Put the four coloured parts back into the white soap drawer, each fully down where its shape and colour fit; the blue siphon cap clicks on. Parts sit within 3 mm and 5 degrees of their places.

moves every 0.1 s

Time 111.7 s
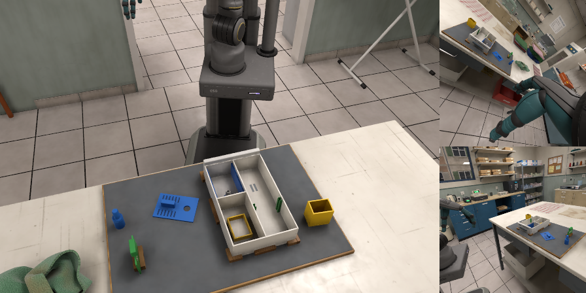C546 R440612494500600500491500400081t513490603i518589604m503590605e506590553

R500500499
B503499502
B511497507
B522495514
B533493521
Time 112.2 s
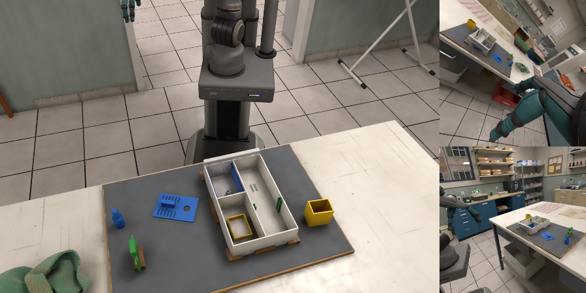C546 R441612487500600500494500400081t513490603i518589604m503590605e505590549

B543491528
B551489534
B558488539
B564487542
B568486544
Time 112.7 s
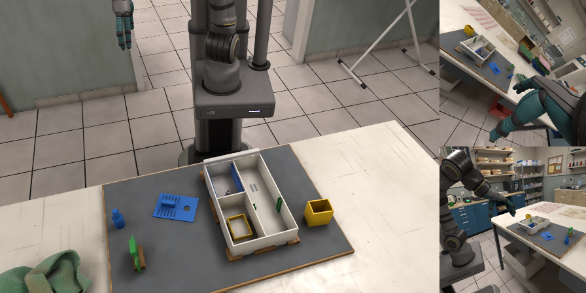C546 R444612449500600500507500400081t513490603i518589604m503590605e500590522

B569486545
B568486545
B566487543
B562487540
B555488537
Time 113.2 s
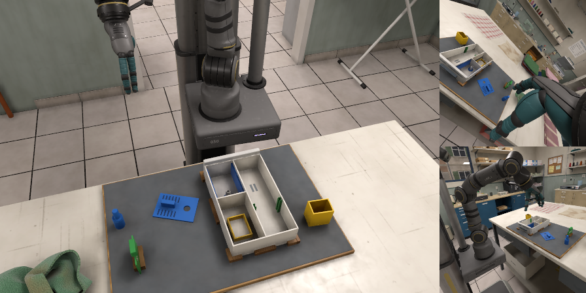C546 R453612407500600500522500403081t513490603i518589604m503590605e498590486

B547490532
B538492525
B528494518
B517496511
hold
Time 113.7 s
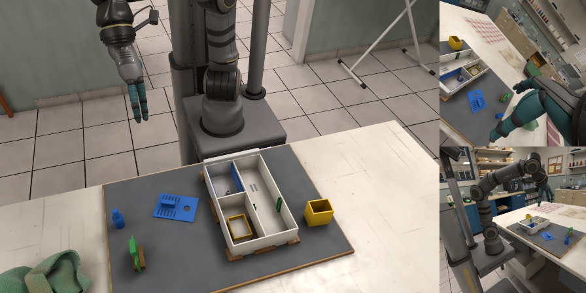C546 R460613388500600500529500404081t513490603i518589604m503590605e499590468

hold
hold
hold
hold
R497505493500504500500t500504501i500497501m500496500
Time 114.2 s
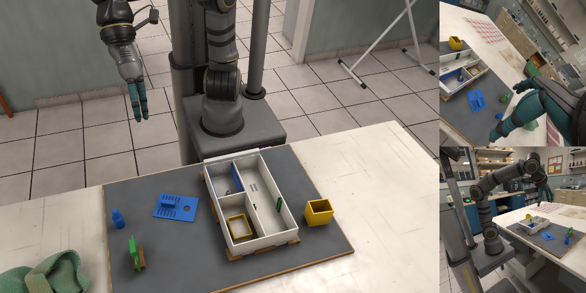C546 R460612388500600500529500404081t513490603i518589604m503589605e499590468

R493512486500508500500t500509501i500491501m500491500
R487523476500514500500t500511501i500489501m500488500
R482532467500519500500t500513500i500488500m500488500
R479540461500522500500t500511500i500490500m500488500
R478544459500524500500t500511500i500489500m500488500
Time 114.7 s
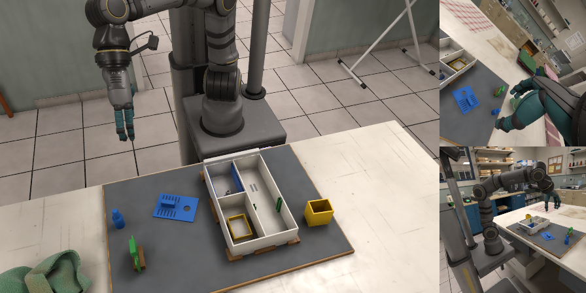C546 R455623378500600500509500400053t513506605i518572606m503572605e499590464

R478548459500524500500t500512500i500489500m500488500
R478551460500525501500t500505500i500494500m500495500
R480554463500525501500t500504500i500495500m500495500
R482556465500525501500t500503500i500497500
R484557470499524501500m500498500
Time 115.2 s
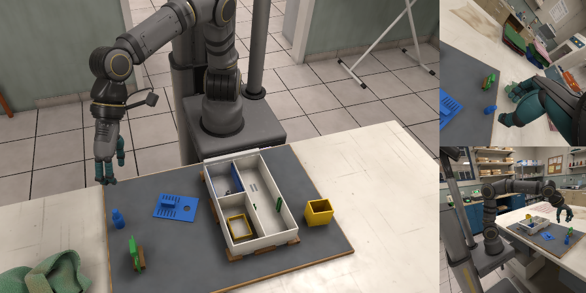C546 R447643364500600501476501403034t513515605i518562606m503562605e498591453

R486557474499523501500t500501500m500499500
R490549481499521501500t500501500
R493539487500517500500
R496525492500511500500
hold
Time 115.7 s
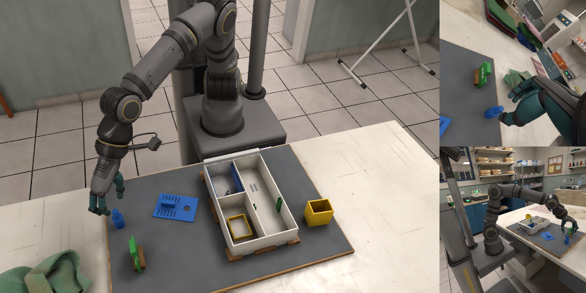C546 R443659357500600500454501411032t513517605i518562606m504562605e498594444

hold
hold
hold
R500505500t500503500i500496500m500497500
R500510499i500497500m500499500
R500518499500501500500t500508499i500495499m500497500
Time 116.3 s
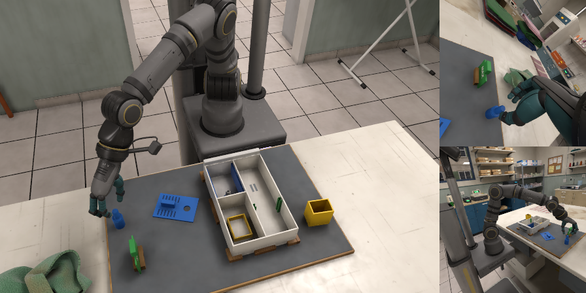C546 R443661357500600500453500412029t513518605i518559606m504560605e498594443

R500522499t500501500i500498500m500499500
R500523499t500505499i500496499m500497499
R500520500t500499500i500501500m500499500
R500513500i500501500m500499500
hold
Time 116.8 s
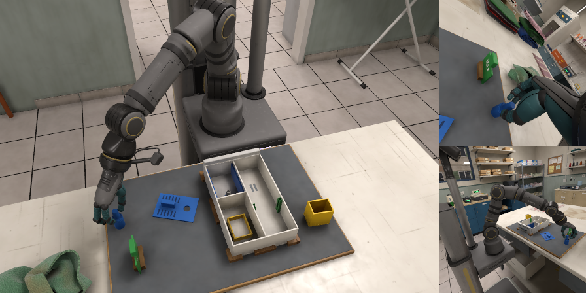C546 R443668357500600500452500412023t513522604i518557605m504558605e497595441

hold
hold
hold
Rt500505500i500497500m500497500
Ri501497500
Ri501497500m500497500
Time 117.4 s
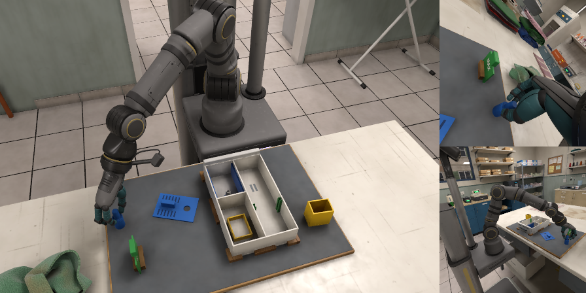C546 R443669357500600500452500412018t513525604i518555605m504555605e497595440

Rt501505500i501497500m500496500
Rt501504500i500497500m500496500
Ri500497500m500496499
Rt500502500i500497500m500495499
Ri500497500m500495499
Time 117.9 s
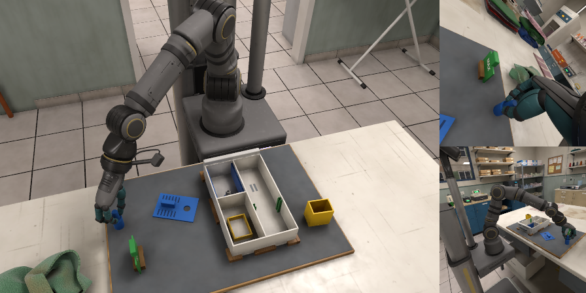C546 R443669357500600500453500412009t514529605i519551605m504550605e497595440

Rt500502500i499496499
Rt499504499i499496499m500495498
Rt499506499i499496499
Rt499507499
Rt499508498
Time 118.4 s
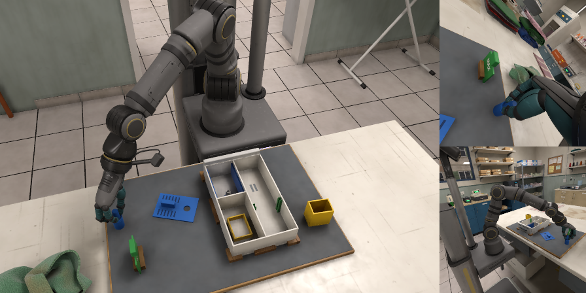C546 R443669357500600500452500412007t513528605i518548605m503548604e497595440

Rt499509498
R500498499
R500491499
R501480500500502500500
R508466502500507500500
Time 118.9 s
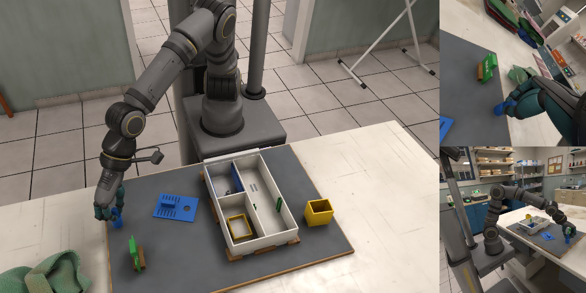C546 R444666357500600500452500412007t513529605i518549605m503548605e497595441

R516454504500512500500
R531452508500516500500
R543456512501518500500
R554468515501519500500
R560478517500520500500
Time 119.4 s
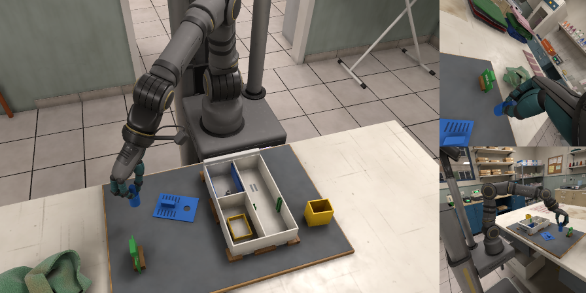C546 R458650361501600501435501424007t513529605i518549605m503549605e501591453

R564487518500520500500
R565493518500520500500
R566496518500520500500
R567498518500519500500
R568499519500519500500
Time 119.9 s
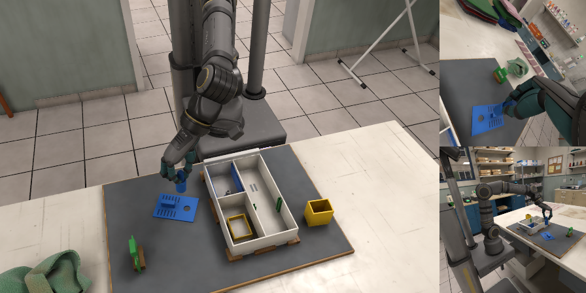C546 R483648368501600500418501443007t513529605i518549605m503549605e500590463

R567502519500519500500
R563510518501520499500
R557519515501519499500
R541525511501517499500
R526527507500514499500
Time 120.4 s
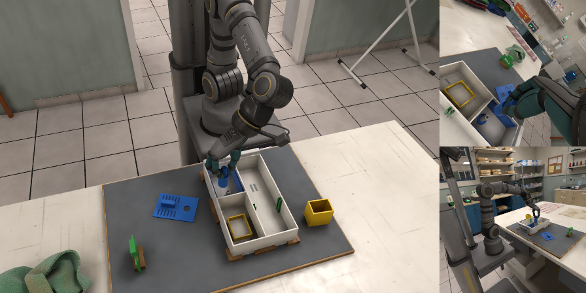C546 R504652374501600500407501463007t513529605i518549605m503549605e503590460

R512520503500509500500
R505512501
R501505500
hold
hold
hold
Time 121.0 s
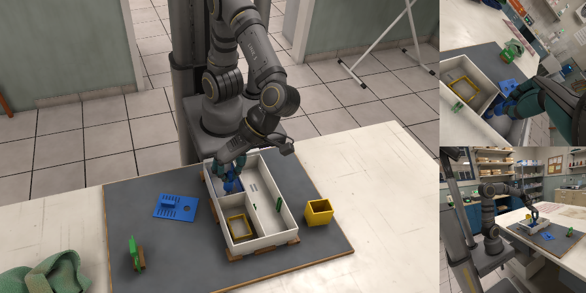C546 R507657375501600500404501471007t513529605i518549605m503549605e505591457

R499502499499500497500
R498504499498500496500
R498506499498500496500
R499509499
R499511499
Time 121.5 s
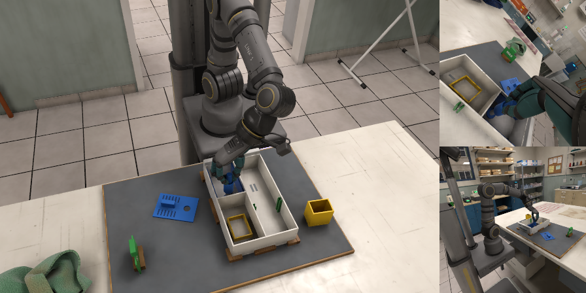C546 R507659375505600498404504471007t513529605i518549605m503549605e505590458

R500514499
R499516500
R500516500
R500514500
R500512499
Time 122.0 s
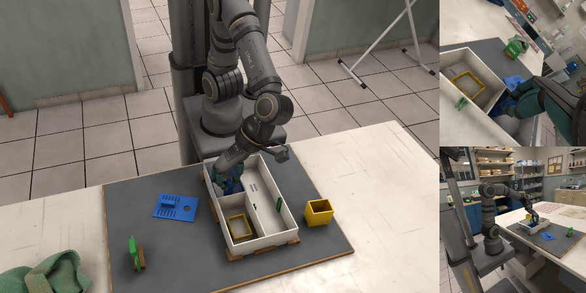C546 R507665375505600498404505471007t513529605i518549605m503549605e506591457

hold
hold
hold
hold
R500503500
R500506500
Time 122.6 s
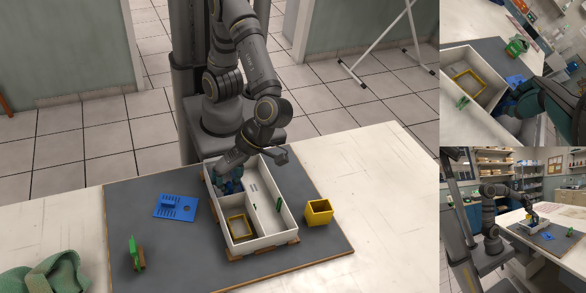C546 R507667375505600498404505471007t513529605i518549605m503549605e506591456

R500508500
R500510500t498501499
R500513500t498499498i500498499
R500515500t497499499i500499500
Rt498501498
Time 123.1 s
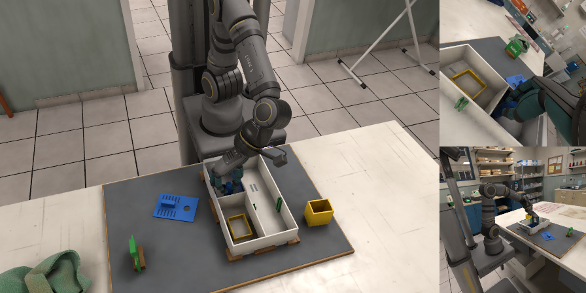C546 R506667375505600497404504471008t512526605i518546604m503546603e506591456

Rt499505498
Rt499510498
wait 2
Rt499506499
hold
R502508500t499506499
R502503501
R502499501t499507499
R502496500t500508498
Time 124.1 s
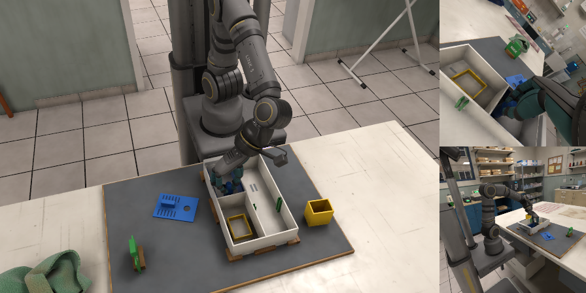C546 R507667375505600498404504471007t512528605i518548605m503548604e506591456

R501495500
Rt500503499
Rt500504498
Rt500506498
Rt500507497i500499500
Rt500509497
Rt500507498m500497499
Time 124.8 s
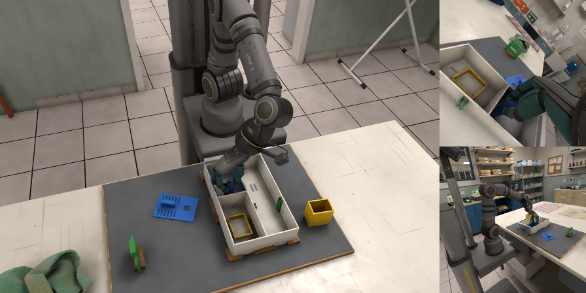C546 R507666375505600498404504471007t512528604i518549606m503548605e506591456

R500501499t500502500i500499500m500499500
R500503499t500499501i500500499m500501500
Rt500498500i500501499
R500502500t500497500i500502500m500501500
R500500500t500497499i500503500m500502499
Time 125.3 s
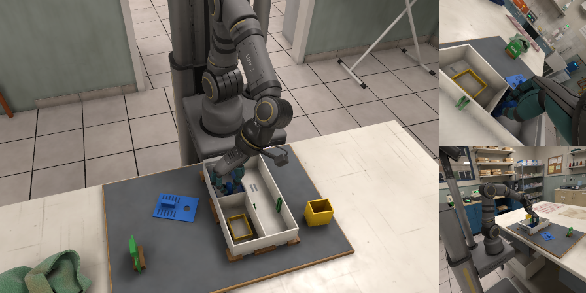C546 R507667375505600498404505471012t512526605i518551605m503550605e506591456

R500498500t500496500i500503500m500503499
R500490500m500503500
R499482499t500499500i500502500
R495474496
R489471491m500501500
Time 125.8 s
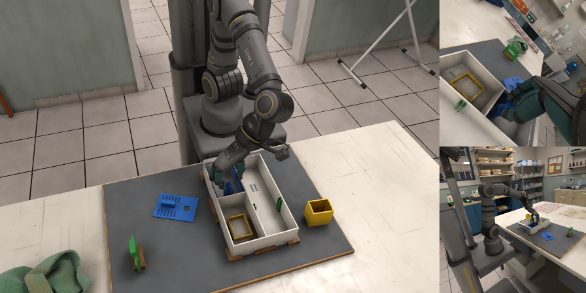C546 R506661375505600498405505471017t512523604i518554605m503553605e505591457

R475478480
R461487469500501501500t500501500
R449495460501500502500
R443498456
R441499454500500502500
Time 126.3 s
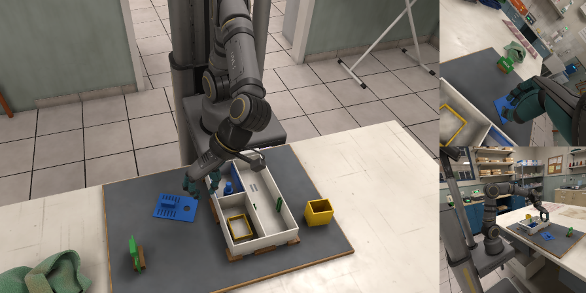C546 R491657362504600499404504471017t512524604i518554605m503554605e507592450

R441500454500500502500
R441500453500500502500
R441500454500500502500
R441500454500500503500
R443501456
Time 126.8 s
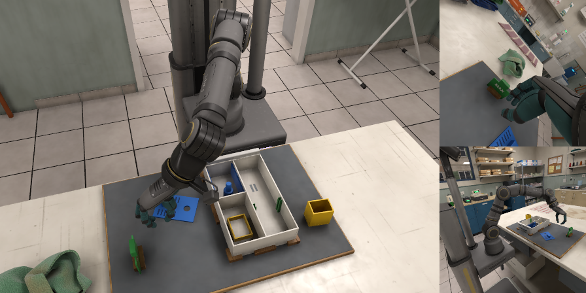C546 R468657344502600500404502472017t512524604i518554605m503554605e507598433

R453503463
R464505471
R478504482500499501500
hold
hold
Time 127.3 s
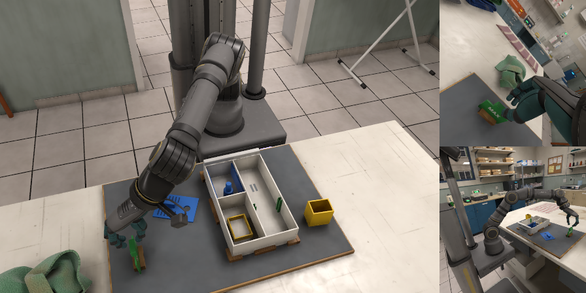C546 R457658335500600501404501471017t512524604i518554605m503554605e503606421

hold
R499500500
hold
R500501500t500497500i500503500m501503500
R500504500
R500508499500501500500
R500514499
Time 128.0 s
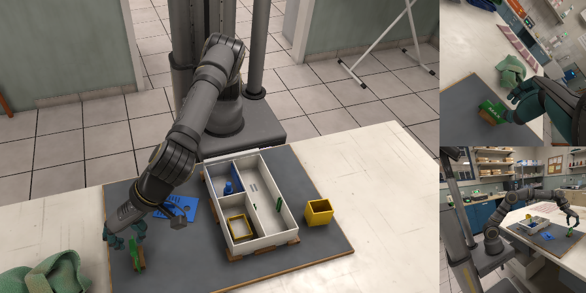C546 R457659335500600500404500471022t512522604i518556605m504557605e503607421

R500518499
R500518500
R500516500
R500510500
hold
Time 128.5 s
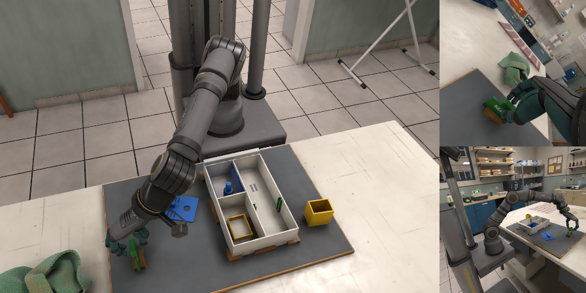C546 R457665335500600500404500472023t512522604i518557605m504557605e503608420

R500502500
hold
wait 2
Rt501505500i500497500m499497500
hold
Rt501505500m499497500
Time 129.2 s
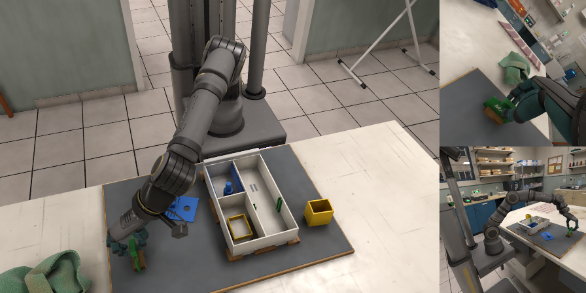C546 R457666335500600500404500472016t513525604i518554605m503555605e503608420

Rt501505500i500497500m500497500
Ri500497500m500496500
Ri500497500
Ri500497500m500496499
Rt500502500i500496500m501496499
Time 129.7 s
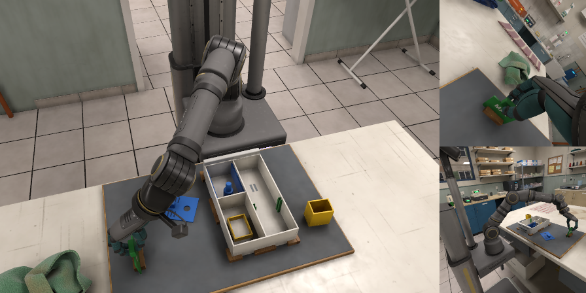C546 R457666335500600500404500472010t513528605i518551605m503551605e503608420

Rt500504499m501496499
Rt500506499i500496500
Rt500507498i500495498
Rt500507498i500495498
Rt499507498m500497499
hold
R500499500
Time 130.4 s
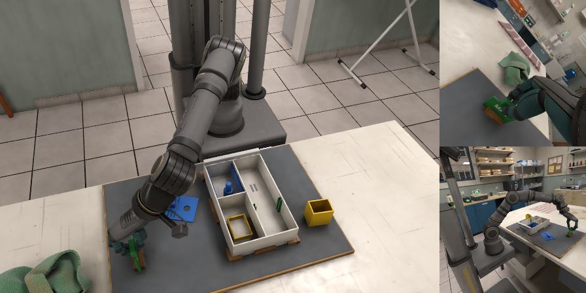C546 R457666335500600500404500472008t513528605i519549605m504549605e503608420

R500491500
R500482500500499500500
R502471501500496500500
R506464503500491500500
R515462506500484500500
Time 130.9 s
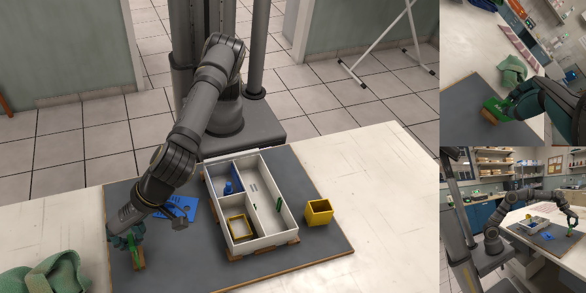C546 R457659335500600500405500468008t513528605i519549605m504550605e503606421

R524465510500479500500
R533473513500476500500
R539481515500475500500
R542489517500474500500
R544495518500474500500
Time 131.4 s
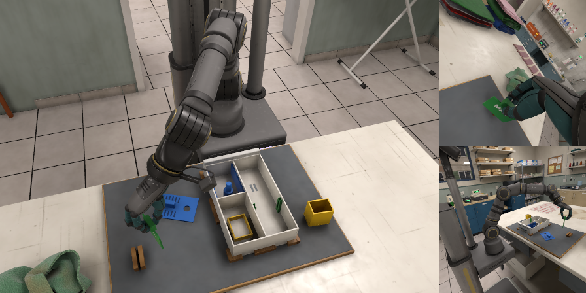C546 R469648340500600500419500442008t513528605i519549605m504550605e504597434

R545498518500474500500
R545499518500474500500
R545500518501474500500
R544500518501474499500
R545500518501473499500
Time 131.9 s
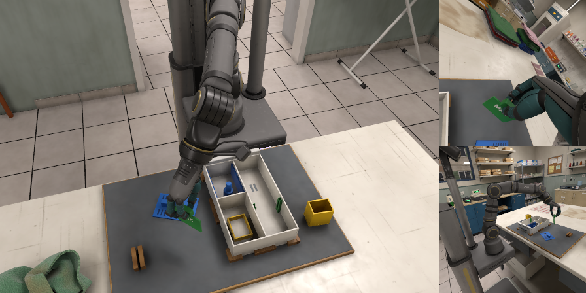C546 R486648347499600500444500417008t513528605i519549605m504550605e504592448

R544500518500474499500
R544500518500474500500
R544500518500474500500
R545500518500474500500
R545499518500474500500
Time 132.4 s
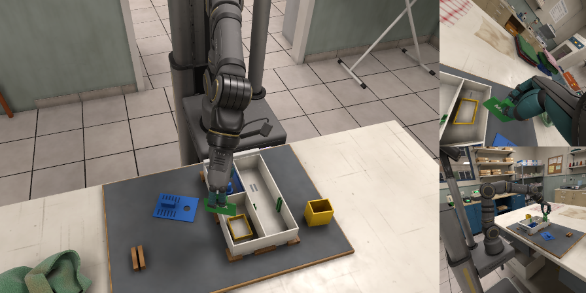C546 R502648354499600500472500404008t513528605i519549605m504550605e503590458

R545499518501474500500
R545499518501473499500
R544500518501473499500
R543500517500474499500
R539502515500477500500
